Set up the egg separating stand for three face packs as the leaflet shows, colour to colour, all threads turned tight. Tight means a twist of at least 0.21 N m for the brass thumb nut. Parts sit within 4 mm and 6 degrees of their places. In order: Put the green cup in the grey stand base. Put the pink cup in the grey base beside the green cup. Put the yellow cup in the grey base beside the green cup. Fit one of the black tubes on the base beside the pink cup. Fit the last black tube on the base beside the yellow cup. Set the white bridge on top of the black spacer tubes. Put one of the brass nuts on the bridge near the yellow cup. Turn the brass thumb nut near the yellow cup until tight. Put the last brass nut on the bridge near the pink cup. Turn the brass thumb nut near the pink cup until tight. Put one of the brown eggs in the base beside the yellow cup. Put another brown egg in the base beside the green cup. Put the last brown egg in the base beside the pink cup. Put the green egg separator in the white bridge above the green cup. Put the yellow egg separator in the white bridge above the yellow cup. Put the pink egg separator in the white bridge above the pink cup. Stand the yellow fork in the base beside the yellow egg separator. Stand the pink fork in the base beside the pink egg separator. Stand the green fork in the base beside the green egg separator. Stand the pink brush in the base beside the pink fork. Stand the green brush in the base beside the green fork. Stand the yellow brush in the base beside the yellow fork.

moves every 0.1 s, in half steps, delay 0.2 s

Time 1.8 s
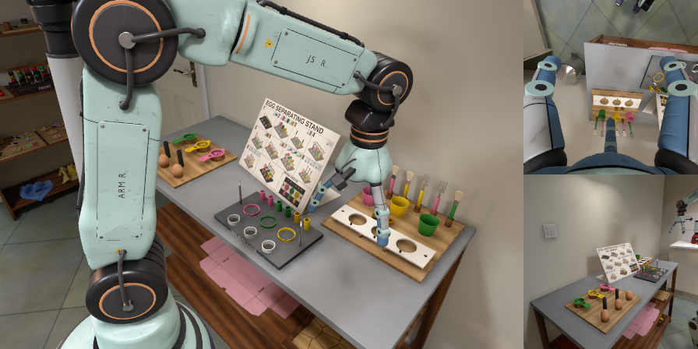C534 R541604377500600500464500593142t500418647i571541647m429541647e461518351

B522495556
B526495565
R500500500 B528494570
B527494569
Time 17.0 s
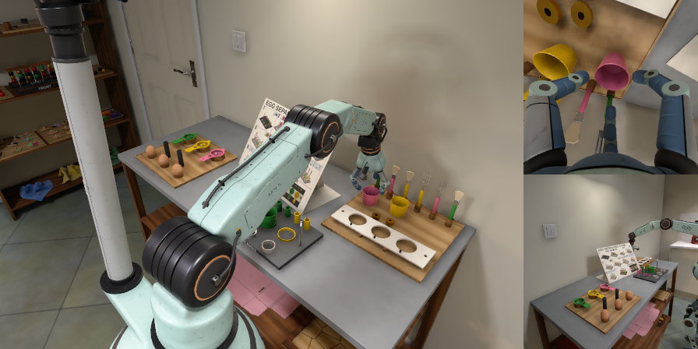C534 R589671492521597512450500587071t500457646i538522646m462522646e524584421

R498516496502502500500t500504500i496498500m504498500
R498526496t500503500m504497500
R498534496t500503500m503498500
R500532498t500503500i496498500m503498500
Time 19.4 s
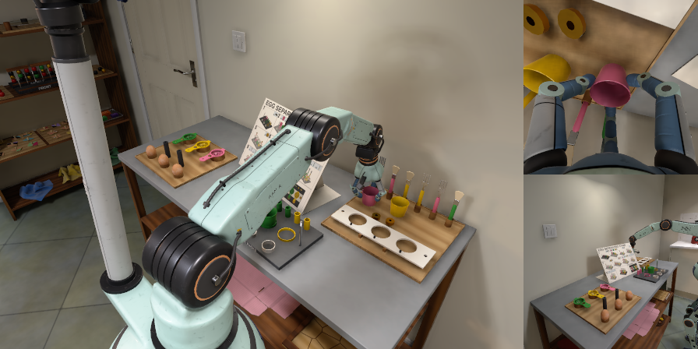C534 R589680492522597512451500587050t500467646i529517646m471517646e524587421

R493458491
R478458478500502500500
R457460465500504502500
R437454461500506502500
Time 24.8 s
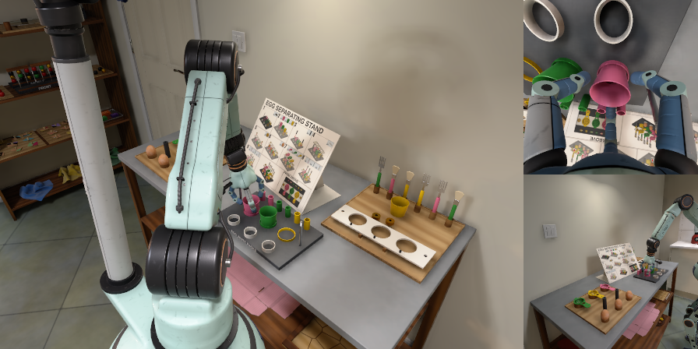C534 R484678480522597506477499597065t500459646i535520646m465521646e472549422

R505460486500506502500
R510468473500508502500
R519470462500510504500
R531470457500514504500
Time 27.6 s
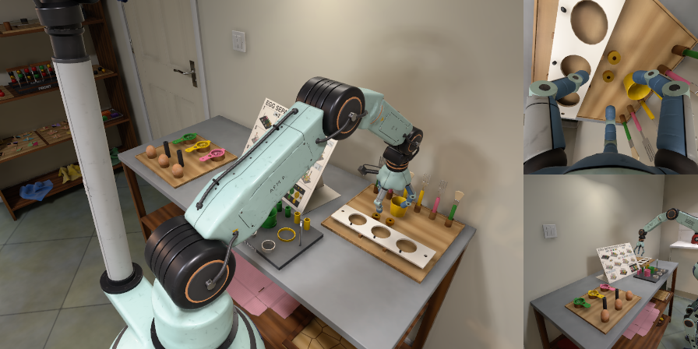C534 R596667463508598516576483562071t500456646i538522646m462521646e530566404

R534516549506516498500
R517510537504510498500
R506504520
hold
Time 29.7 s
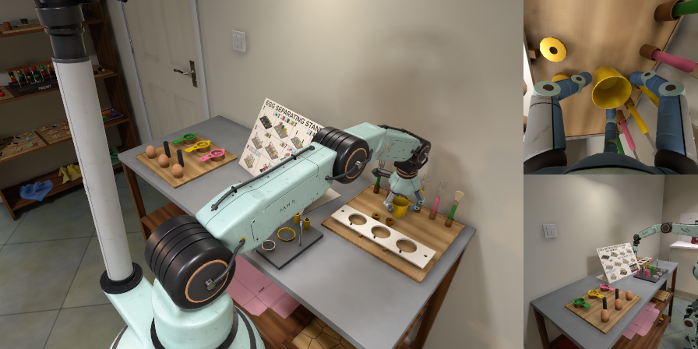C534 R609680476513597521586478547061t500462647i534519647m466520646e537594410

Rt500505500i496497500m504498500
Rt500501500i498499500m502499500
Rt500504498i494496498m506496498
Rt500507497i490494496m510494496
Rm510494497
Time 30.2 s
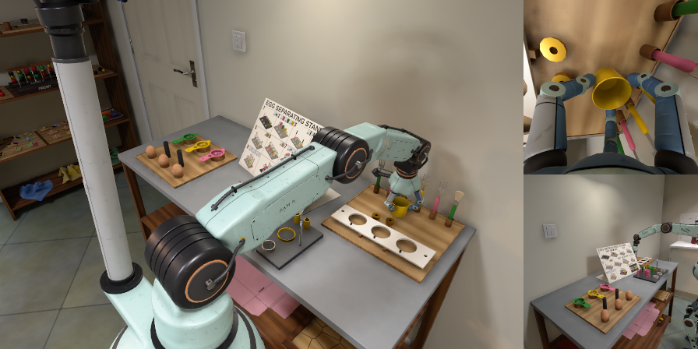C534 R609680476513597521586478547052t500467647i530517647m470518647e537594410

hold
hold
R500488502
R500474500
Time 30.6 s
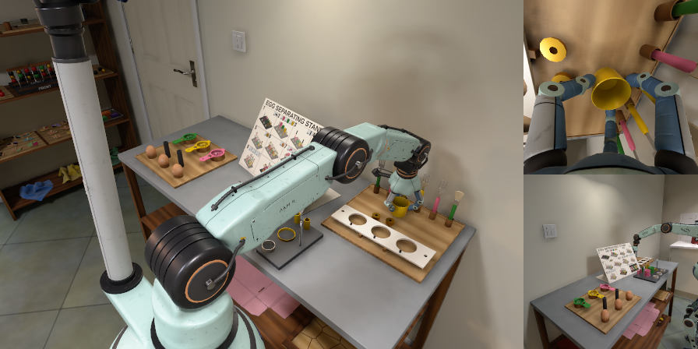C534 R609680476513597521586478547050t500467646i529516646m470517646e537594410

R496462494500496500500
R489456485500494500500
R473456468500486500500
R458460449500478500500
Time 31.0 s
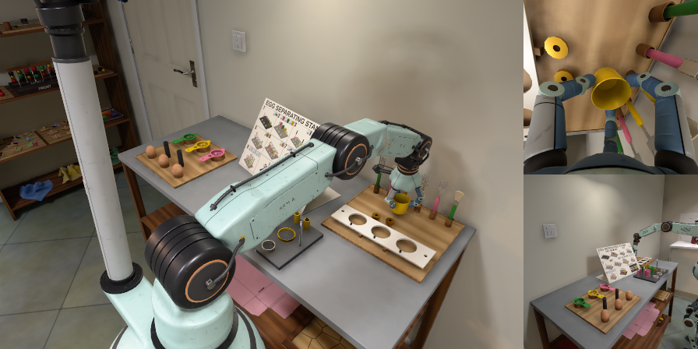C534 R609675476513597521585478548050t500467646i529516646m470517646e537590410

R446458434500472500500
R442456427500468502500
R440458425498468502500
R440460425498468502500
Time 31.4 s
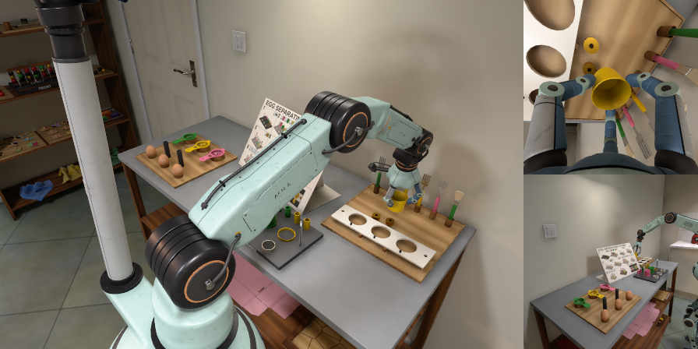C534 R601666466510597523577477560050t500467646i529516646m470517646e532569403

R438462425498466502500
R437464423498466502500
R437466423498466502500
R435470423498466502500
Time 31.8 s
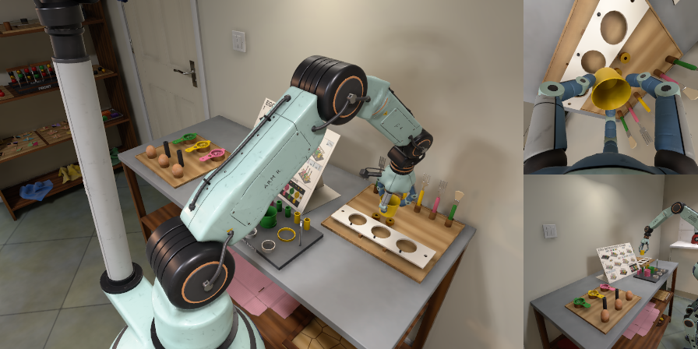C534 R588657450504597525560478576050t500467646i529516646m470517646e525550393

R435474421498466502500
R437476423498464502500
R437480423500464502500
R435482421500464502500
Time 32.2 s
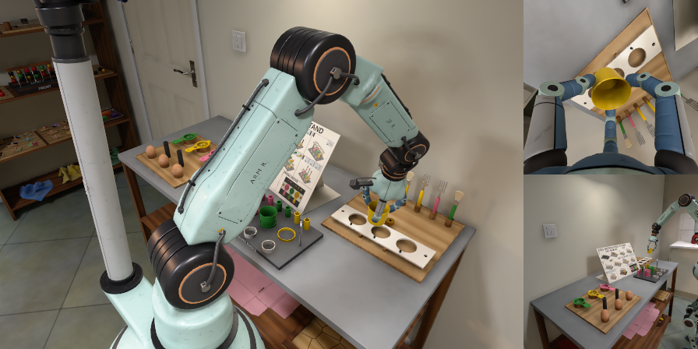C534 R574651432498597525539478589050t500467646i529516646m470517646e516537383

R440484427498468502500
R447488436498472500500
R462492453498478500500
R478494472498486502500
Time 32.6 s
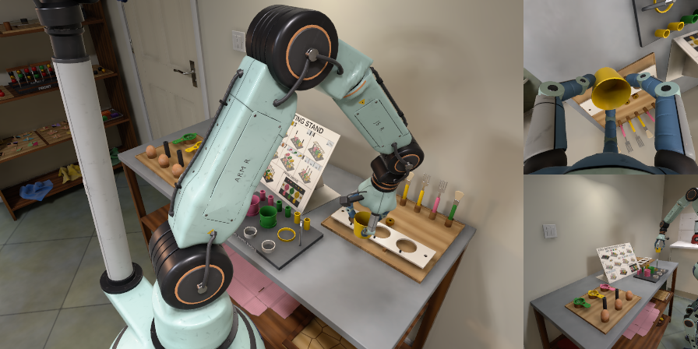C534 R560647416492597524516478596050t500467646i529516646m470517646e507528374

R491498487
hold
hold
hold
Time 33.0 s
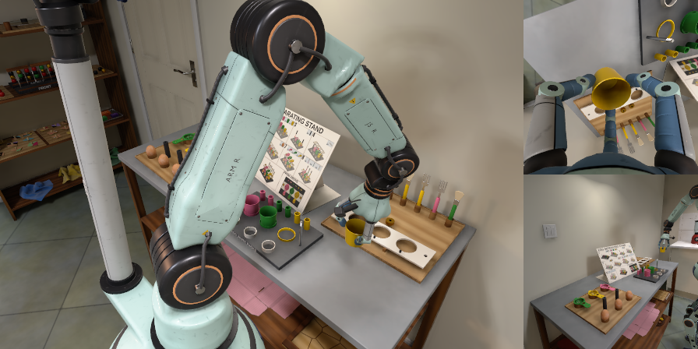C534 R554646408489597522505478598050t500467646i529516646m470517646e503525371

B500501500
B500504500
B500509500
B500515500
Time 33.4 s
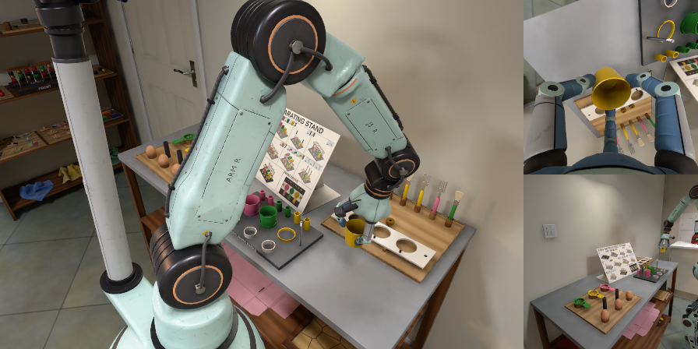C534 R554646409489597522505479598050t500467646i529516646m470517646e503525371

B500520500
B500524500
B500527500
B500530500
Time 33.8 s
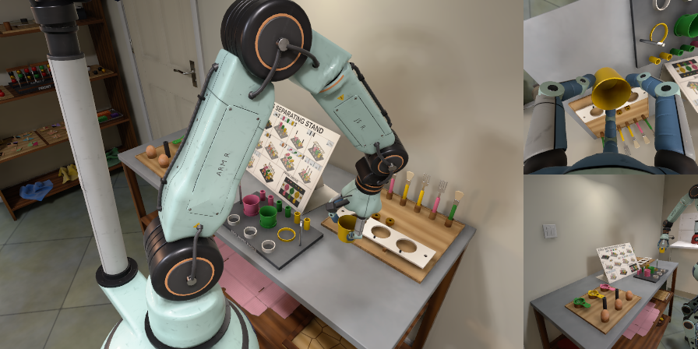C534 R549646413489597522505479598050t500467646i529516646m470517646e499525375

B500533500
B500535500
B500536500
B500537500
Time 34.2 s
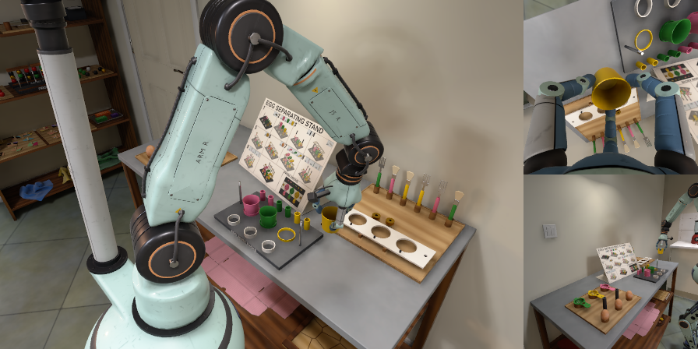C534 R539646423489597522505479598050t500467646i529516646m470517646e490525384

B500538500
B500537500
B499535501
B499532501
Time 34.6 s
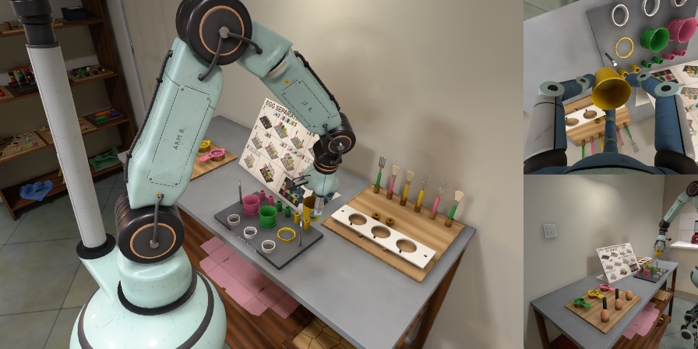C534 R528646434489597522505479598050t500467646i529516646m470517646e478525395

B500530500
Ri492496498m509494497 B500527500
B500523500
B500519500
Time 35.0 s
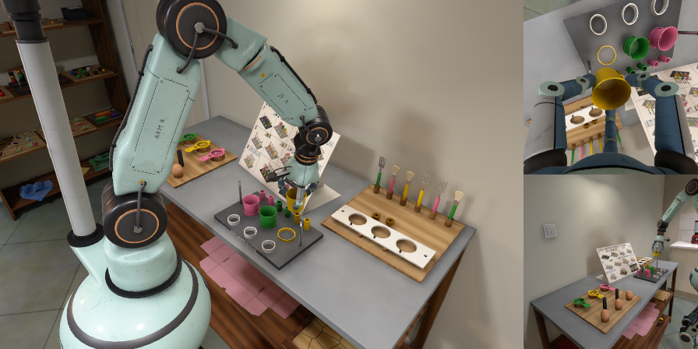C534 R518646444489597522505479598050t500467646i529516646m470517646e468525405

B500515500
B500510500
hold
hold
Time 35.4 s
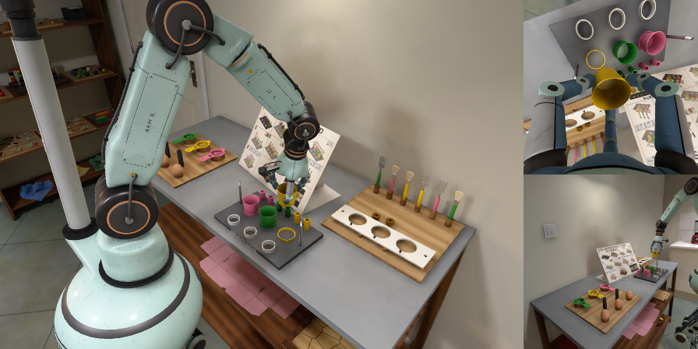C534 R512646450489597521505479598050t500467646i529517646m470516646e462525412

hold
hold
hold
hold
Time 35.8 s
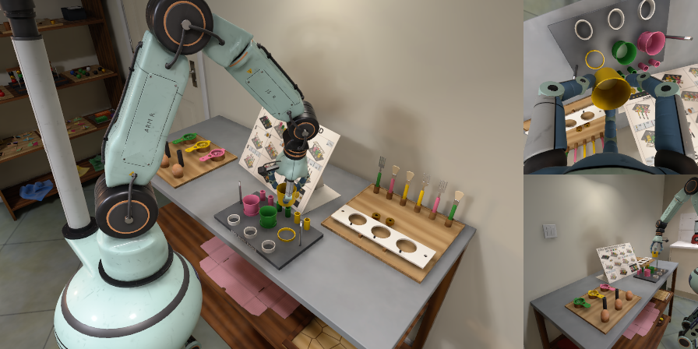C534 R512646450489597522505479598050t500467646i529517646m470516646e461525412

hold
R502514498
R502532498
R502558498
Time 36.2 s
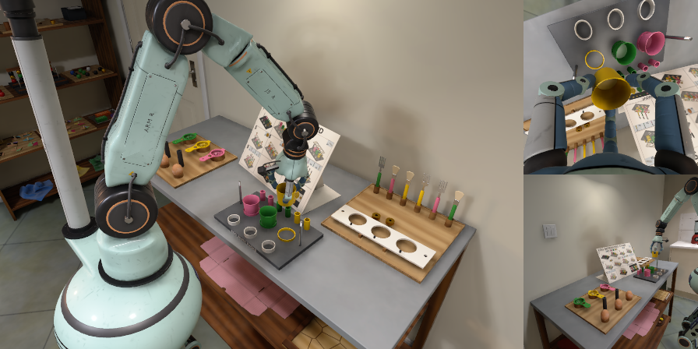C534 R512646450489597522505479598050t500467646i529517646m470516646e461525412

R504582496
R506594496
R504592496
R502566496
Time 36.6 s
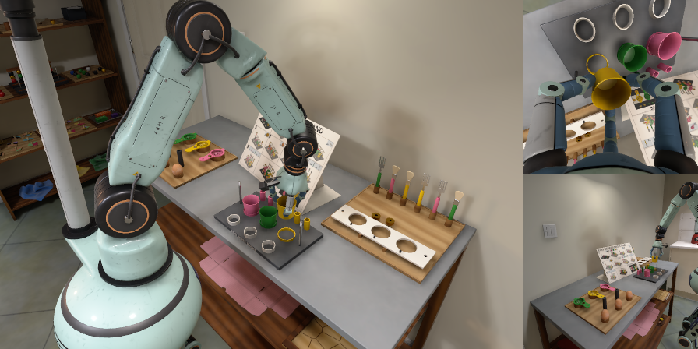C534 R513660449488597522505479598050t500467646i529517646m470516646e469530415

R502542496
R500518498
hold
R500500500
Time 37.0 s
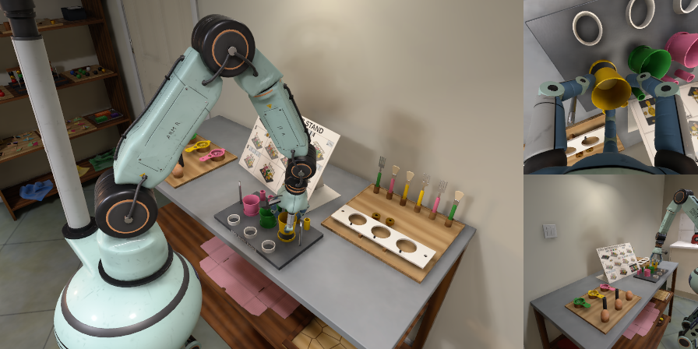C534 R514673449488597522505479598050t500467646i529517646m470516646e479538419

hold
hold
R498506500498500498500i493495498m510495497
R496512500498500496500
R498516500498500496500
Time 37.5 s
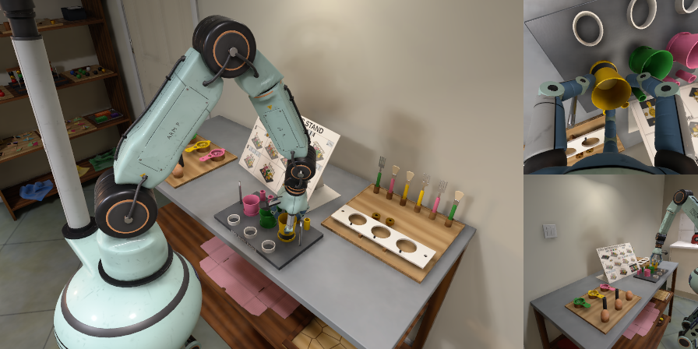C534 R514673448489597521505479598050t500467646i529517646m470516646e479538419

R500516500
R500516500
R500514500
hold
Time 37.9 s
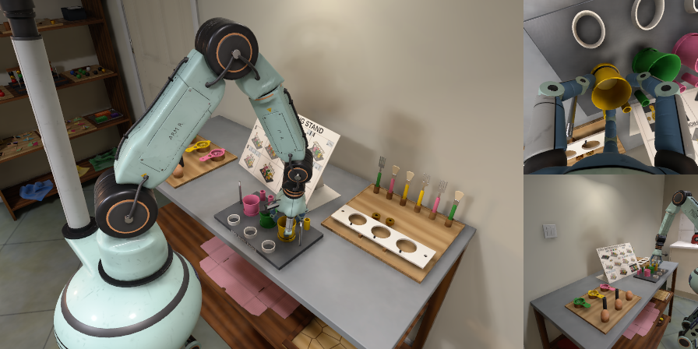C534 R513677448491598520504480598050t500467646i529516646m471517646e480539421

hold
R500500500
hold
Rt500505499i494497499m507495498
Rt500502500i498499500m502498500
Rt500499500i501500500m499501500
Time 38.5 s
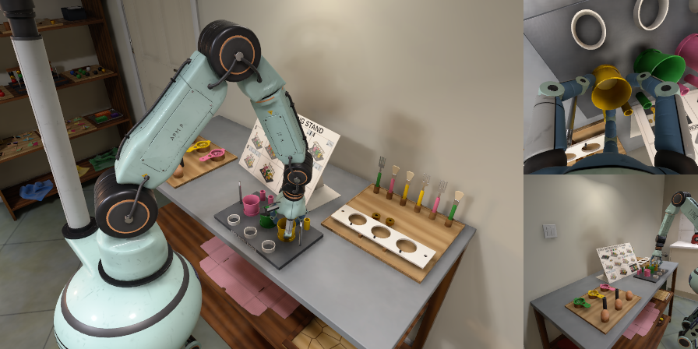C534 R513678448491598520504480598050t500467646i529516646m471517646e481541421

Rt500497500i503501500m497502500
Rt500495500i504503500m496503500
Rt500493500i505504500m495503500
Rt500495500i504503500
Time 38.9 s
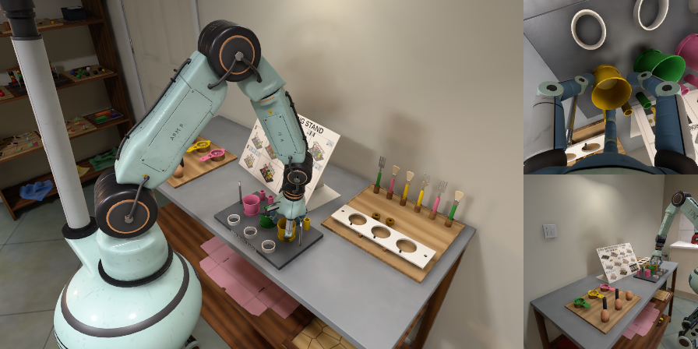C534 R513678448491598520504480598055t500465646i531517647m469518646e481541421

Rm498501500
hold
hold
R500488500
R500474500t500506500i495497500m505497500
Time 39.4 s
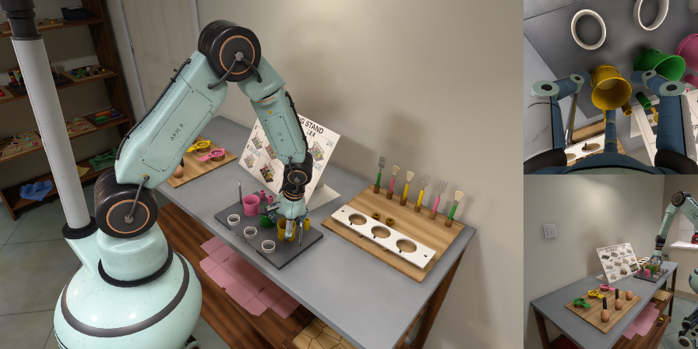C534 R513678448491598520504480598065t500459646i535520647m465520646e481541421

R496462502t500512500i490494500m510494500
R491458509t500512500i489494500m510494500
R478460524500502500500t500501500i497499500m502499500
R461464541500504500500t500505499i493496498m507496498
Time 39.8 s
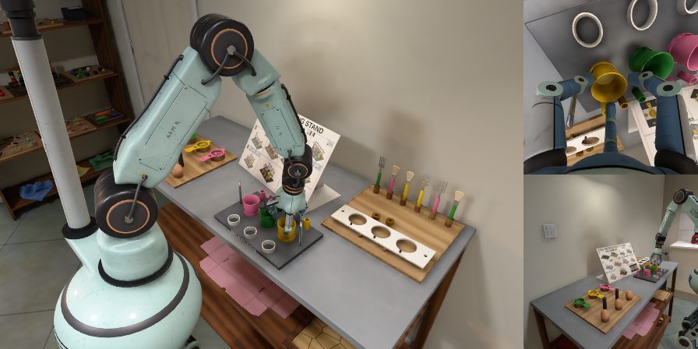C534 R513672449491598520504480598051t500467647i530517647m471517646e478538420

R446468557498506502500t500503500i497498500m503498500
R435470568498508502500t500504499i496498499m503498499
R430474572498508502500t500505498i493496498m506497498
R430474574500508502500t500501500i499499500m501500500
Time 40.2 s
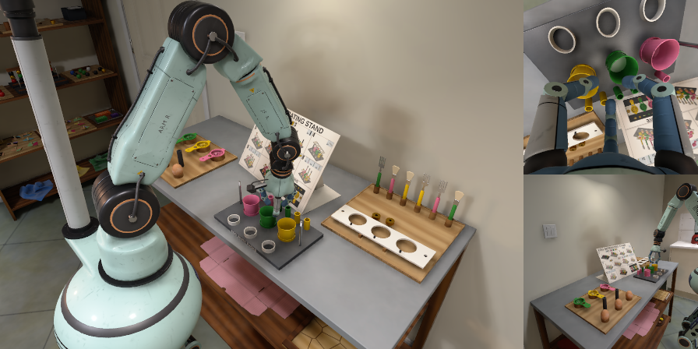C534 R503665459491598520508481598038t500472646i523513646m476513646e469532421

R430476576500508502500t500503500i496498499m504498499
R430478574500508502500t500497502i503502502m497502502
R428480574500508504500t500498501i503502501
R428484574498508504500m497501502
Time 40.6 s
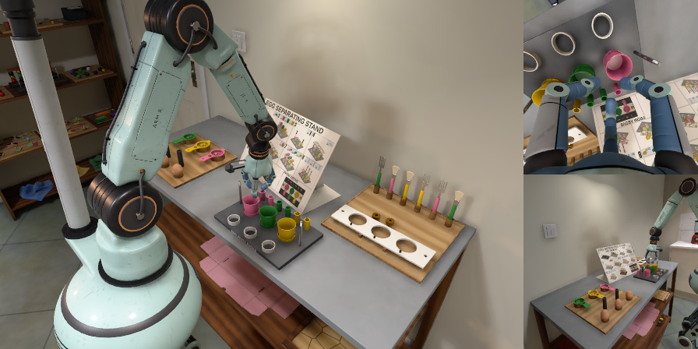C534 R488659475492598519514482597031t500475646i520511645m479512645e458528426

R428490576498508502500
R428496578500508502500
R428502576500508502500
R428506576500508504500
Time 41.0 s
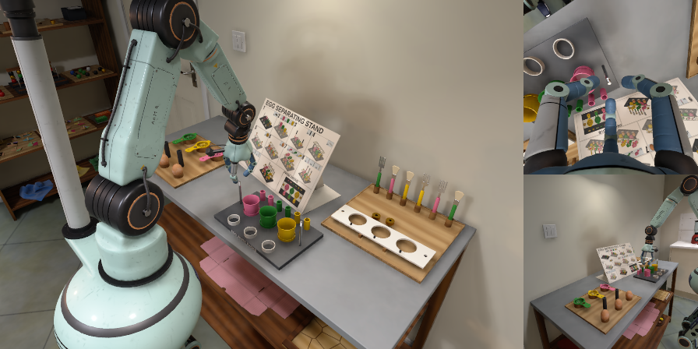C534 R472656491492598518520484597038t500473647i523513646m476513647e451528431

R428508576500508504500
R428508576500508502500
R426508578500508502500
R428508576500508502500
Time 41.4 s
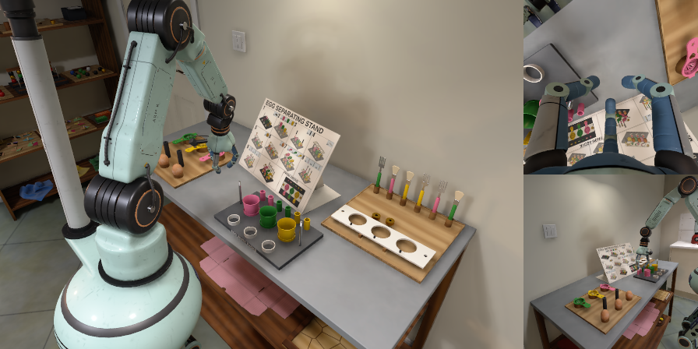C534 R456658507491598518526485595038t500473647i523514646m476513647e445531440

R428508576500508504500
R428508576500508504500
R428508576500510502500
R428508574500508502500
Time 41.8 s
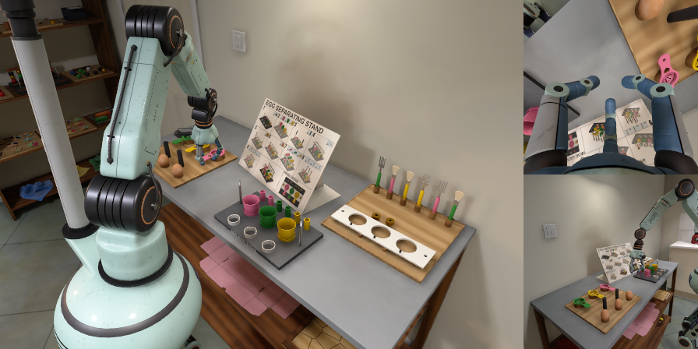C534 R440659524491598518532486594038t500473647i523514646m476513647e439536450

R428506574500508502500
R426508576500508502500
R428508576500508502500
R428508576500508504500
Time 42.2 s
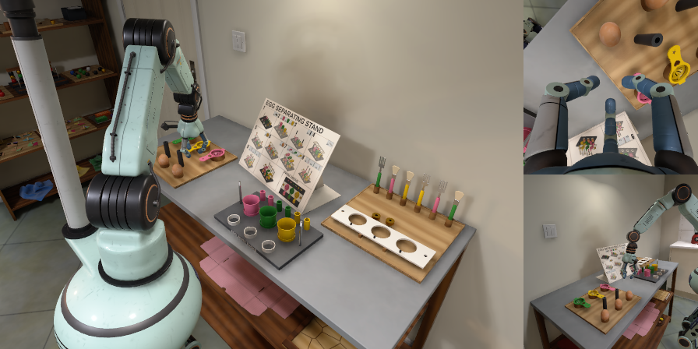C534 R424661540491598517539487591038t500473647i523514646m476513647e432544460

R428508576500508504500
R426508576500508502500
R428508576502508502500
R430508574502508502500
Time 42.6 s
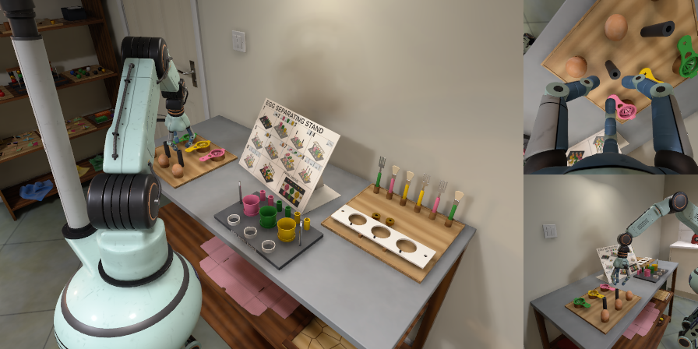C534 R408662557490598517545489589038t500473647i523514646m476513647e423556470

R434510570500508502500
R441512563500506502500
R458512548502504502500
R474510528
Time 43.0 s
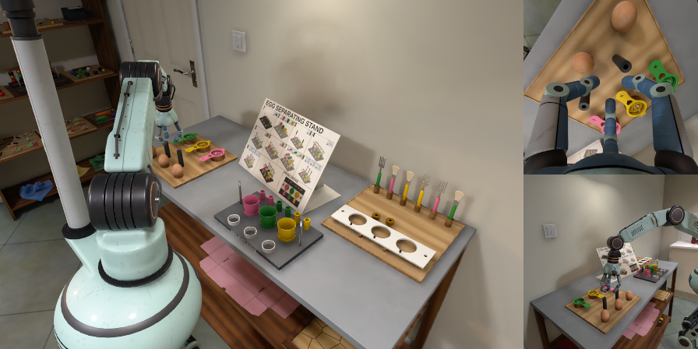C534 R393664572490598517550490586038t500473647i523514646m476513647e414573479

R489504513502502502500
hold
hold
hold
